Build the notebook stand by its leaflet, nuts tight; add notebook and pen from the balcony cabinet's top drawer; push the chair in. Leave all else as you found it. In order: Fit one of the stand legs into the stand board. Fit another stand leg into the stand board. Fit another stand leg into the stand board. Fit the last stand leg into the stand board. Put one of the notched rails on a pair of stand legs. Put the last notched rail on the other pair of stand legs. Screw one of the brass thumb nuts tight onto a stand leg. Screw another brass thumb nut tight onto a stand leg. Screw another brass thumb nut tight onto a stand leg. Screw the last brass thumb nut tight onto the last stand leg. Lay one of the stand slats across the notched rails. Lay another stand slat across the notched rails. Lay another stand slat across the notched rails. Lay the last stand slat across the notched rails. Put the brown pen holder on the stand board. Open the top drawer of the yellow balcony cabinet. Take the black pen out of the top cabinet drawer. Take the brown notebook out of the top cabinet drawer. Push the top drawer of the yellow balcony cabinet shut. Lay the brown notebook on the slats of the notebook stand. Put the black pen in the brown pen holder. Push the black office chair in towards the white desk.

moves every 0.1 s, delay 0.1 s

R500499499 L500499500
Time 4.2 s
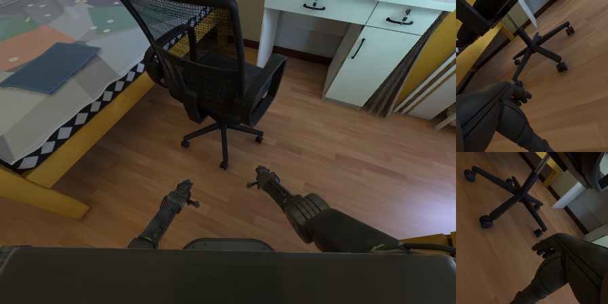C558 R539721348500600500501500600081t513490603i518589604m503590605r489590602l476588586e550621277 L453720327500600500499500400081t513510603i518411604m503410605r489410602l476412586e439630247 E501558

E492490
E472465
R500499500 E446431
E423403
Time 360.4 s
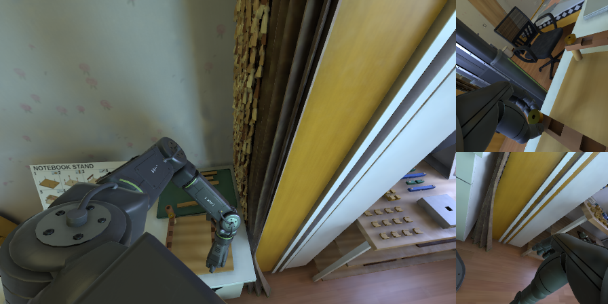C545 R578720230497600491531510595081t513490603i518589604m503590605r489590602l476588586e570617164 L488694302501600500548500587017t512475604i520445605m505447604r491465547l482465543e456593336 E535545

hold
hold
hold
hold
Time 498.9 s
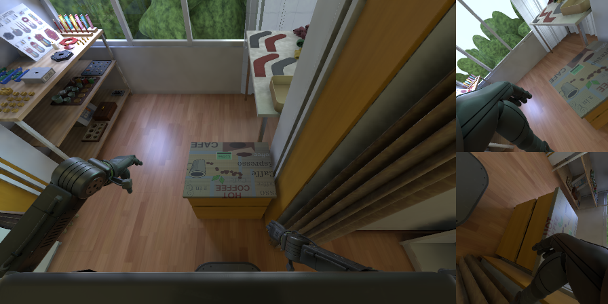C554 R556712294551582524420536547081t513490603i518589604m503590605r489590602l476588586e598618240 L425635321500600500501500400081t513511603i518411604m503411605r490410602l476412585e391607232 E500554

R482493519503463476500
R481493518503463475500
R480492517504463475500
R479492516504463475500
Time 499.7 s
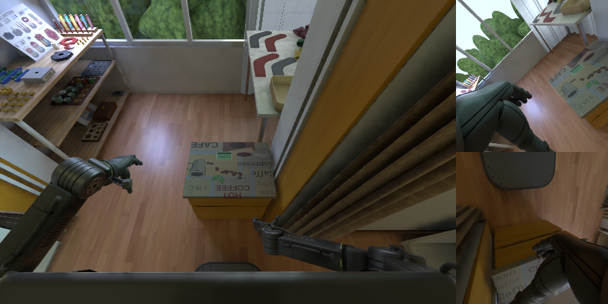C554 R543707307547550573436576489081t513490603i518589604m503590605r489590602l476588586e590620256 L425635321500600500501500400081t513511603i518411604m503411605r490410602l476412585e392607232 E500554

R476492513504463476500e484500526
R476492514504464475500
R477491514504464475500
R478491514504464476500
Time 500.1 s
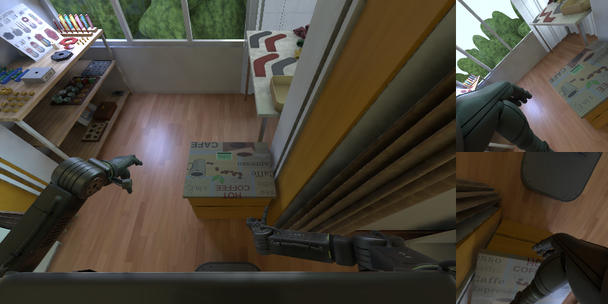C554 R535704312525536590467590473081t513490603i518589604m503590605r489590602l476588586e585621264 L425635321500600500501500400081t513511603i518411604m503411605r490410602l476412585e392607232 E500554

R480492513503467478500
R485494509502476484500
hold
R497498502
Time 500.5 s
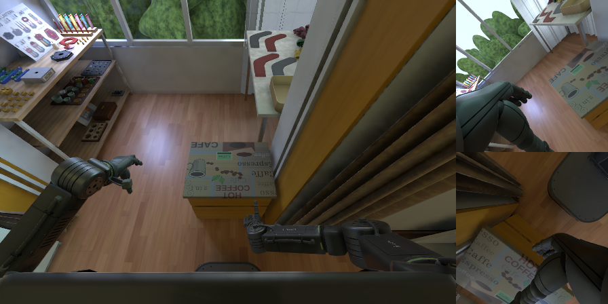C554 R528702316502530595498595470081t513490603i518589604m503590605r489590602l476588586e581620270 L425635321500600500501500400081t513511603i518411604m503411605r490410602l476412585e392607232 E500554

hold
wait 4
R501499498
hold
hold
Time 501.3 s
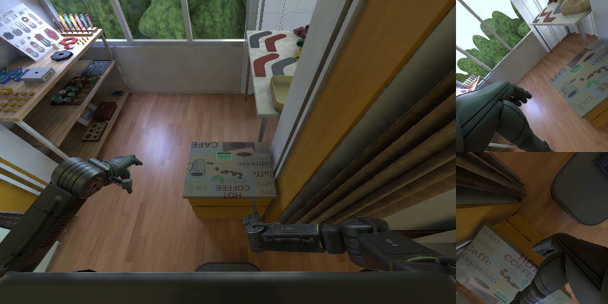C554 R527701316500530595500595470081t513490603i518589604m503590605r489590602l476588586e581619271 L425635321500600500501500400081t513511603i518411604m503411605r490410602l476412585e392607232 E500554

hold
hold
Rt517510500i500499500m500488500r500492501l500492504
Rt518514501i501490503m500485501r499485503l498489505
Rt515515500i502485503m499487501r497485502l496487506
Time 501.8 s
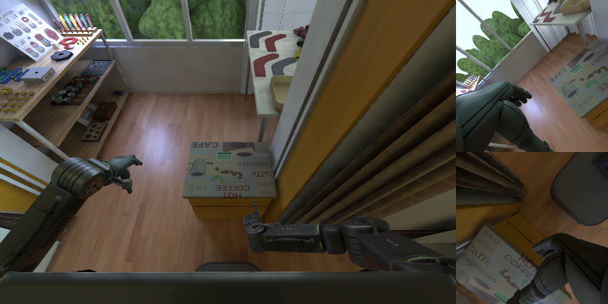C554 R527701316500530595500595470079t521494604i518588605m503584605r489586603l476584588e581619271 L425635321500600500501500400081t513511603i518411604m503411605r490410602l476412585e392607232 E500554

Rt509512499i502485503m499491502r498485501l497486504
Rt506508499i500485502m499492502r499485500l498486503
Ri499485500m500491501r501487499l500486502
Rt504502499i499485500m500490501r501488499l502487501
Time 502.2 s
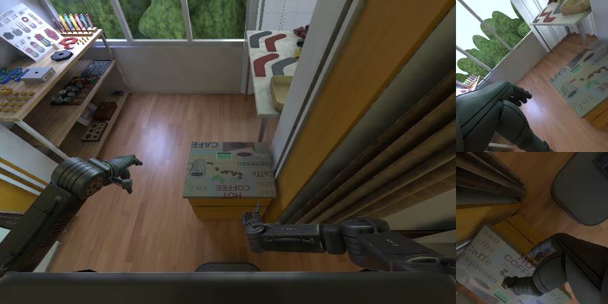C554 R527701316500530595500595470049t534508603i519570608m502571608r487566605l473566593e581619271 L425635321500600500501500400081t513511603i518411604m503411605r490410602l476412585e392607232 E500554

Rt506500499i499485499m500489500r501489499l503489500
Rt508500498i499486498m500489500r501490499
Rt509500497m501489498r501490499
Rt510501496m501489497r501493499l501498499
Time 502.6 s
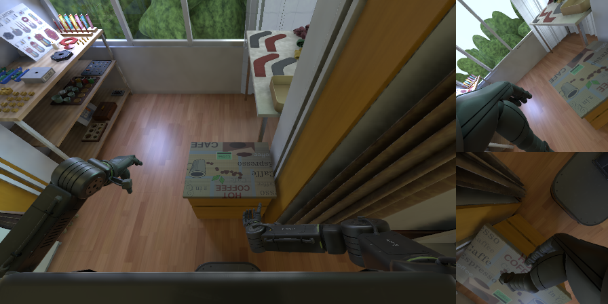C554 R527701316500530595500595470032t541509602i518551607m502558608r489553603l475554594e581619271 L425635321500600500501500400081t513511603i518411604m503411605r490410602l476412585e392607232 E500554

Rt510501496i500498499m501491498l501498499
Rt509501496l501498499
Rt509501496l501498499
Rt509501496
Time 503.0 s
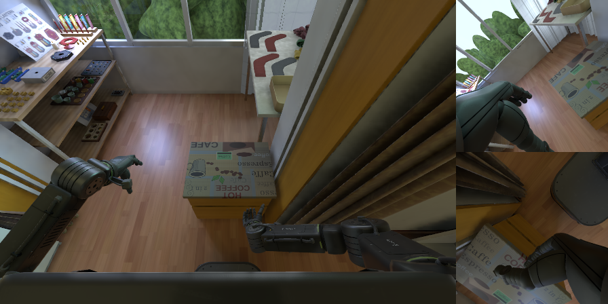C554 R527701316500530595500595470024t553511597i518547606m504547606r489547602l476552593e581619271 L425635321500600500501500400081t513511603i518411604m503411605r490410602l476412585e392607232 E500554

R501502499t509501495l500499499 L501501499
R501505499t508502495e500504501 L501504499e500505500
R500509499t508502495e500509502 L501508499e500509500
R500513499t508502495e500514502 L500513499e500515501
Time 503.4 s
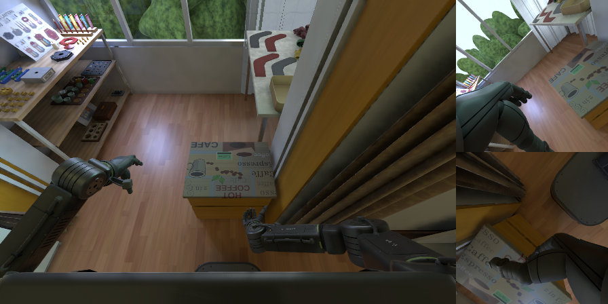C554 R528702316500530595500595470022t564512591i518547606m504547606r489547602l477550592e581619271 L425635321500600500501500400081t513511603i518411604m503411605r490410602l476412585e392607232 E500554

R500517500t508502494e501518501 L500517499e500519501
R501522500t507502494e501523500 L500522499e500523501
R501526500t507503494e500526500 L501526499e500526500
R501530499t507503494e499529500 L501530499e501528500
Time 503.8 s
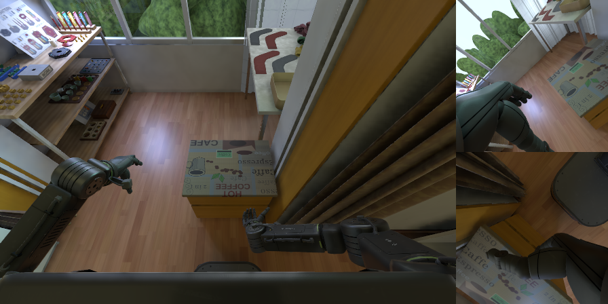C554 R527701316500530595500595470020t573515584i518547606m504547606r489547602l477550591e581618272 L425635321500600500501500400081t513511603i518411604m503411605r490410602l476412585e392606232 E500554

R500534499t507503493e497530499 L501534499e502530499
R500534499t506503493e497531499 L501533499e502530499
R500531499t506503493e498530499 L501531499e501530499
R501528499t505503493e500529500 L501528499e500529500
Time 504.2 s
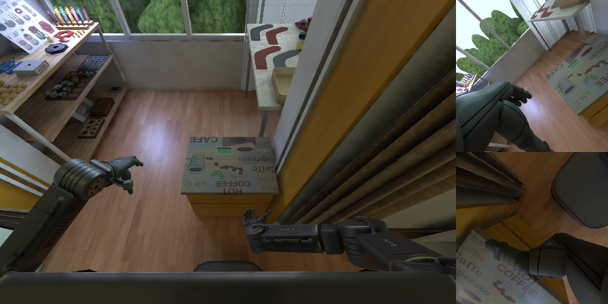C554 R527703316500530595500595470016t582519576i518547606m504547606r489547602l477550591e580619271 L425637321500600500501500400081t513511603i518411604m503411605r490410602l476412585e392607232 E500554

R501529499t505503492e500529500 L501529499e500529500
R501529499t505503492e500529500 L500529499e500529500
R501528500t505503492e500529500 L500528499e500529500
R500528500t504504492e500529500 L500528499e500529500
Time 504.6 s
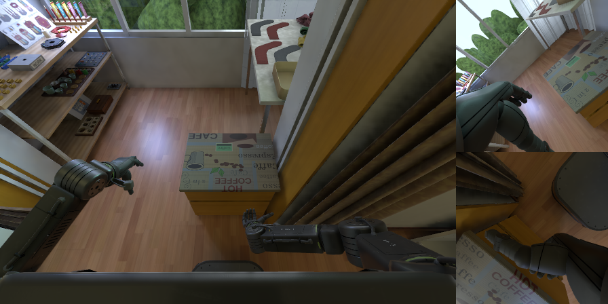C554 R527703316500530595500595470012t588522567i518547606m504547606r489547602l477550591e580619271 L425637321500600500501500400081t513511603i518411604m503411605r490410602l476412585e392607232 E500554

R501527500t504505491e501528501 L501527499e500529501
R501529499t505506488l500499500e500529501 L501528499e500529500
R501528499t505506487l502500500e500529501 L501527499e500529501
R500530499t504506487e499529500 L501529499e500529500
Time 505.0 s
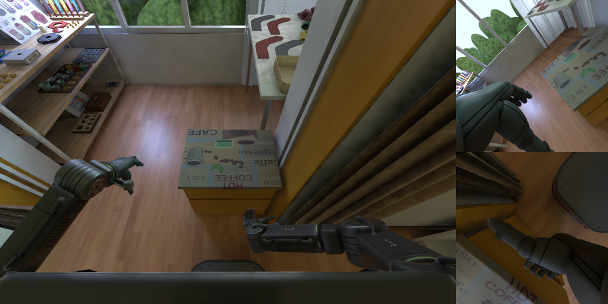C554 R528703316500530595500595470006t594528554i518547606m504547606r489547602l477550591e580619271 L425637321500600500501500400081t513511603i518411604m503411605r490410602l476412585e392607232 E500554

R500529499t502505490l502501500e500529500 L501528499e500529500
R500528499l502501500e500529500 L500528499e500529500
R500527499e501529500 L500527499e500529500
R501529500e500529500 L500529499e500529500
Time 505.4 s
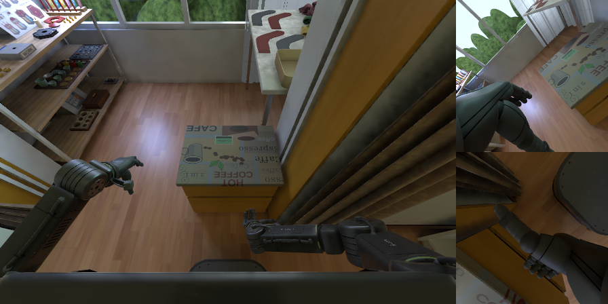C554 R527703316500530595500595470000t597534543i518547606m504547606r489547602l478551592e580619271 L425637321500600500501500400081t513511603i518411604m503411605r490410602l476412585e392607232 E500554

R501529500e500529500 L501529499e500529500
R501529500e500529500 L501528499e500529501
R500527499e501529500 L501527499e500529501
R500529499e500529500 L501528499e500529501
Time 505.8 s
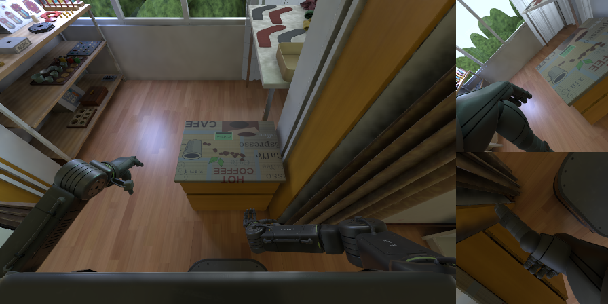C554 R527703316500530595500595470000t597534542i518547606m504547606r489547602l478551592e580619271 L425637321500600500501500400081t513511603i518411604m503411605r490410602l476412585e392607231 E500554

R500528499e500529500 L500528499e500529501
R500530500e500529500 L500529499e500529500
R500528500e501529500 L500528499e500529501
R501529500e501529500 L501528499e500530501
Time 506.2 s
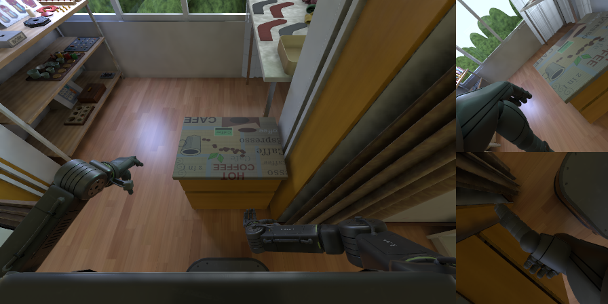C554 R527703316500530595500595470000t597534542i518547606m504547606r489547602l478551592e580619271 L425637321500600500501500400081t513511603i518411604m503411605r490410602l476412585e392607232 E500554

R501528499e501529500 L501528499e500530501
R501529499e500529500 L501529500e500530501
R500528499e500529500 L500528500e500529501
R500529500e499529500 L500529500e500529500
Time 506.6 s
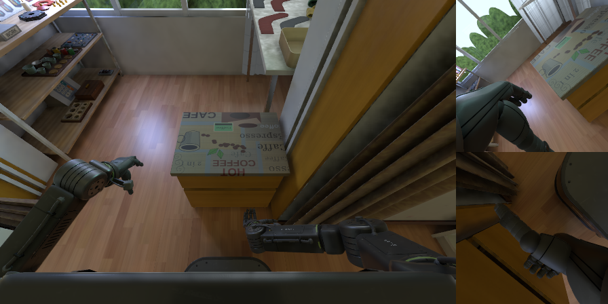C554 R527703316500530595500595470000t597534542i518547606m504547606r489547602l478551592e580619271 L425637321500600500501500400081t513511603i518411604m503411605r490410602l476412585e392607232 E500554

R500528500e500528500 L500528499e500529500
R500528500e500528500 L501528499e500529500
R500528499e500528501 L501527499e500529500
R501528499e500528500 L501527499e500529501
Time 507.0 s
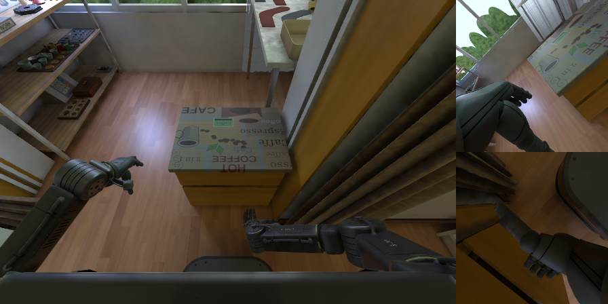C554 R527703316500530595500595470000t597534542i518547606m504547606r489547602l478551592e580619271 L425637321500600500501500400081t513511603i518411604m503411605r490410602l476412585e392607232 E500554

R501528499e500528500 L500528499e500528500
R501528500e500528500 L500527499e500528500
R500527500e501528500 L500526499e499528501
R500524500e503528501 L501524499e499528502
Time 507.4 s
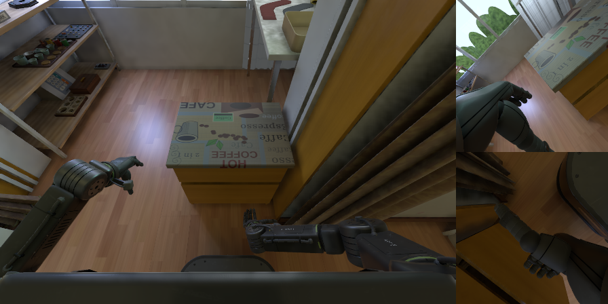C554 R528703316500530595500595470000t597534542i518547606m504547606r489547602l478551592e580619271 L425637321500600500501500400081t513511603i518411604m503411605r490410602l476412585e392607232 E500554

R500520500e504525501 L501520500e498526503
R500516499e503520501 L501516500e499520502
R500512499e501514501 L500511500e499514501
L500507499
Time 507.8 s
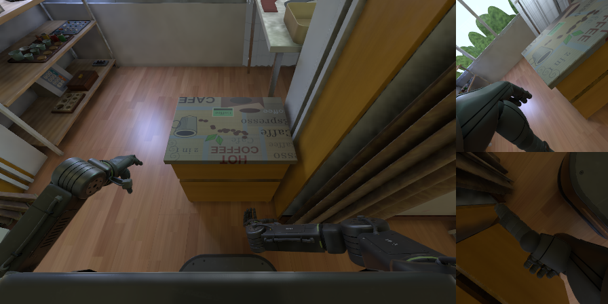C554 R527701316500530595500595470000t597534542i518547606m504547606r489547602l478551592e581619272 L425635321500600500501500400081t513511603i518411604m503411605r490410602l476412585e392607232 E500554

hold
hold
hold
hold
R501501512
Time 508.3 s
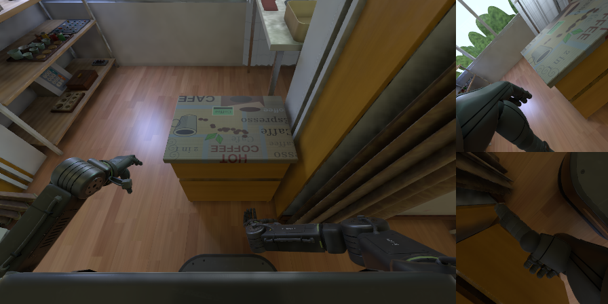C554 R527701316500530595500595470000t597534542i518547606m504547606r489547602l478551592e581619272 L425635321500600500501500400081t513511603i518411604m503411605r490410602l476412585e392607232 E500554

R502501525
R503501536
R504501541
R504501542
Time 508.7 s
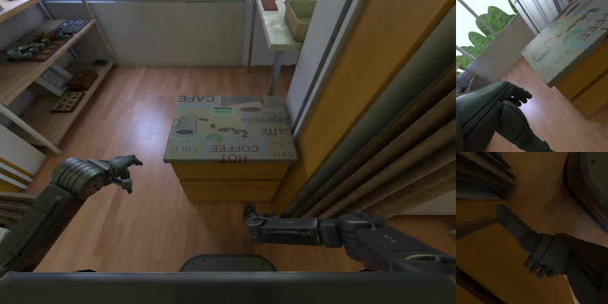C554 R528702323500530595500595470000t597534542i518547606m504547606r489547602l478551592e580619274 L425635321500600500501500400081t513511603i518411604m503411605r490410602l476412585e392607232 E500554

R503501543
R503500541
R503500538
R502500526
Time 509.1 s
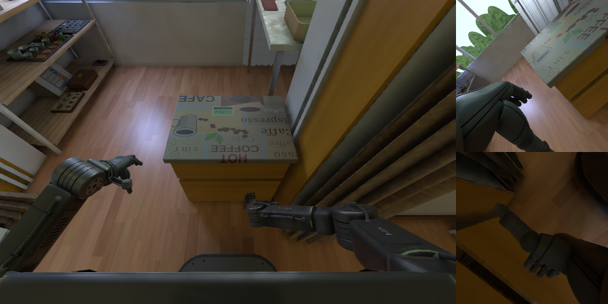C554 R529702337500530596500596470000t597534542i518547606m504547606r489547602l478551592e576617279 L425635321500600500501500400081t513511603i518411604m503411605r490410602l476412585e392607232 E500554

R502500515
hold
hold
hold
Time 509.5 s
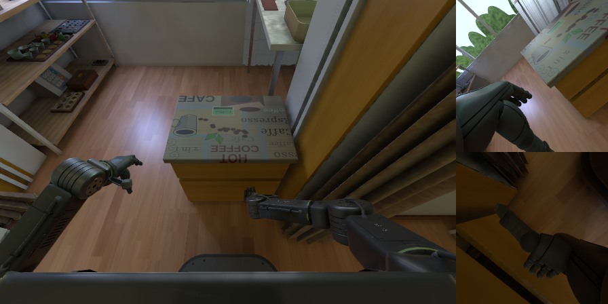C554 R529702342500530595500595470000t597534542i518547606m504547606r489547602l478551592e574616282 L425635321500600500501500400081t513511603i518411604m503411605r490410602l476412585e392607232 E500554

hold
R500499508
R500499517
R500499523
R501499523
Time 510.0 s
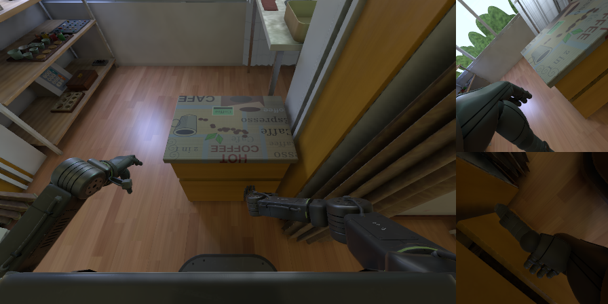C554 R529702345500530595500595470000t597534542i518547606m504547606r489547602l478551592e573616283 L425635321500600500501500400081t513511603i518411604m503411605r490410602l476412585e392607232 E500554

R500499520
R501498518
R500498516
R500497515
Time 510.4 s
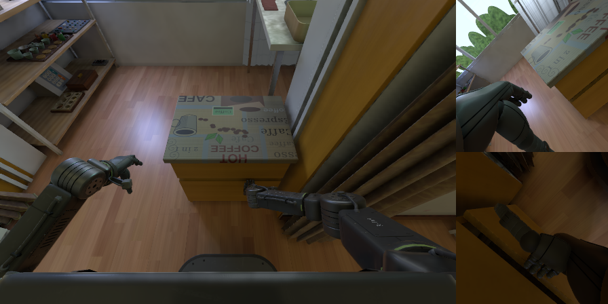C554 R529702352500530595500595470000t597534542i518547606m504547606r489547602l478551592e569615285 L425635321500600500501500400081t513511603i518411604m503411605r490410602l476412585e392607232 E500554

R500497515
R501496515
R500496514
R500495513
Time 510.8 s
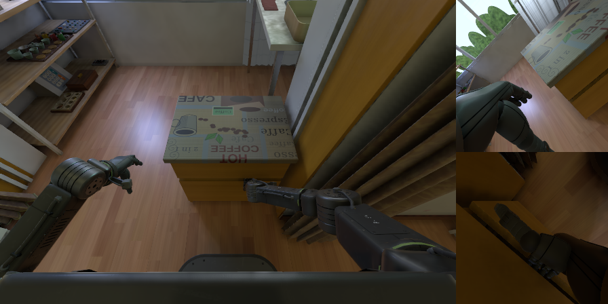C554 R529701356500530595500595470000t597534542i518547606m504547606r489547602l478551592e567614287 L425635321500600500501500400081t513511603i518411604m503411605r490410602l476412585e392607232 E500554

R500493511
R501491508501499500500
R501492499
R501494490502500500500
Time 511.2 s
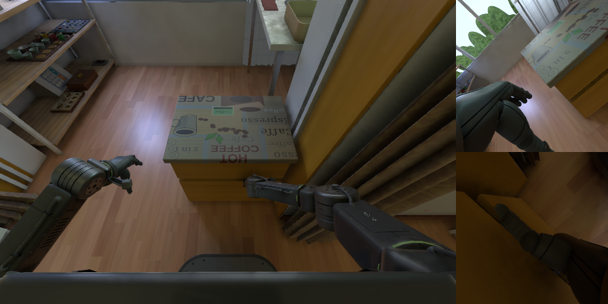C554 R529699360499529596500596471000t597534542i518547606m504547606r489547602l478552592e566613289 L425635321500600500501500400081t513511603i518411604m503411605r490410602l476412585e392607232 E500554

R500496482503500500500l503498499
R500498477504500500500i500498499l503496498
R500498470505500500500i499495498r501497498l503495498
R500499463505500500500i499493497m500498498r501494497l503493498
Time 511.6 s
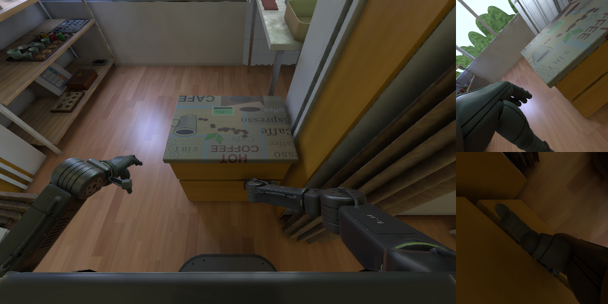C555 R529698355500527596501596473002t597534542i518549606m504548606r489550603l478553592e569613287 L425635321500600500501500400081t513511603i518411604m503411605r490410602l476412585e392607231 E500554

R500499456507500501500i499491497r501493496l504491497
R500499450508500501500i500490497m499497497r501492496l504489497
R500499447508500501500r501491495e518510475
R500498445508499501500i500491497m499498499r501491496l504490497
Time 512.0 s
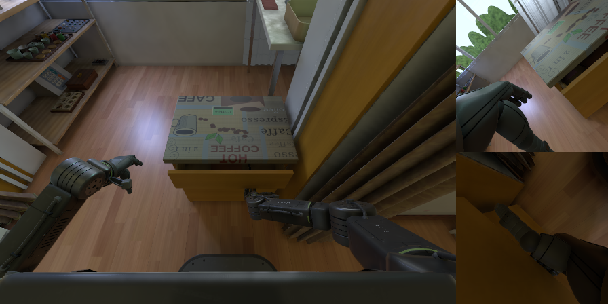C555 R529699342500520598501598480000t597534542i518546605m503546604r490548602l478550591e574616280 L425635321500600500501500400081t513511603i518411604m503411605r490410602l476412585e391607231 E500554

R500498445509499501500m500499501r501491496l504491497
R500498445509499501500i499493498m501500502l504493497
R500498445509500501500i499494498m502500502r500492497l504494498
R500498445509500501500i498495498m502501501l503496498
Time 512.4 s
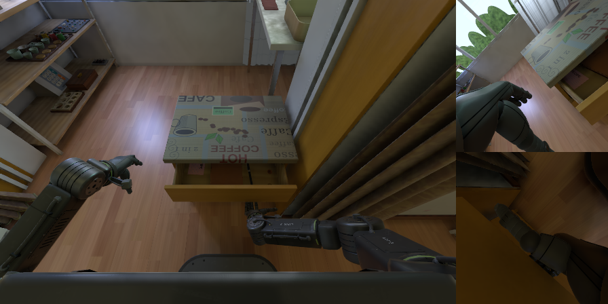C555 R530699326499512599501599488000t597534542i518546605m503546605r490546602l479549591e578620272 L425635321500600500501500400081t513511603i518411604m503411605r490410602l476412585e391607231 E500554

R500498445509500501500i498497498m500501500r500493498l503497499
R500498445509499501500i499499499r501494497l503498499
R500499444509499501500i500500499r502494497l503500499
R500499445508500501500i502499499r503495496l503500499e500510465
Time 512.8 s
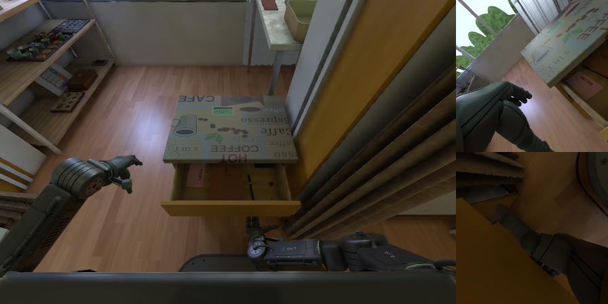C555 R530698310500502600501600498000t597534542i516547605m503547606r488547603l478549591e580623264 L425635321500600500501500400081t513511603i518411604m503411605r490410602l476412585e391607232 E500554

R500500450507500501500i502497499l503501499e499510462
R500500456506500501500i502496499r503495496l503500500e499509462
R500500464505500500500i501495499r501494497e499507465
R501500470505500500500i500495499l503499501e499505468
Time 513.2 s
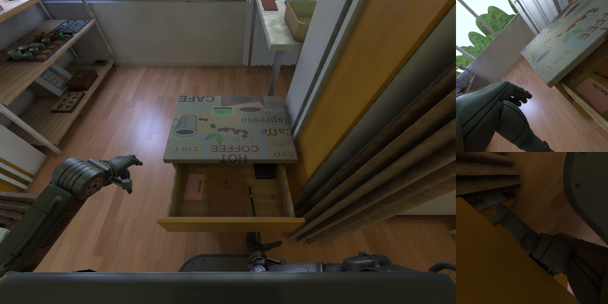C554 R530698296500495600500600505000t597534542i519547605m503547606r491548601l478551591e580626253 L425635321500600500501500400081t513511603i518411604m503411605r490410602l476412585e392607232 E500554

R501500473504499500500i499494499r498494498l503500500e499504470
R501500476503499500500i498494499r498494499e499502472
R500500482502499500500i497495499e499501479
Rr499495499
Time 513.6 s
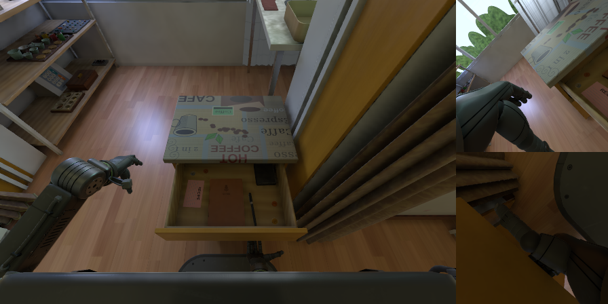C554 R530699289499491600500600509000t597534542i518546606m503547606r489547602l478550592e579627244 L425635321500600500501500400081t513511603i518411604m503411605r490410602l476412585e392607232 E500554

Ri498496498r500496499
R499499496i499501499r501497498
R499499497i501504500r503497498
Ri503504500r503498497
